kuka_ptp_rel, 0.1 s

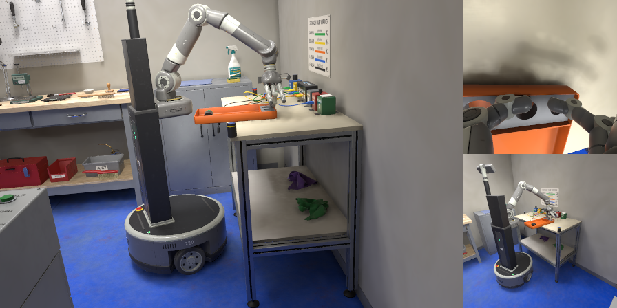R joints 36 29 -4 97 -33 59 63, 475 -422 906, -9 -26 -96, -29 -92 27, 22, tips 0 -24 158, 30 125 157, 0 22 160, -30 122 159. Torso joints 660. Base. Camera -406 -2128 1274, 33 89 -30, 93 -37 -8

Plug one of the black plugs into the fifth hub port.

PTP_REL {A1 -0.18, A2 0.94, A3 0.00, A4 -1.50, A5 -0.02, A6 0.71, A7 -0.27}
GRIP(30.0)
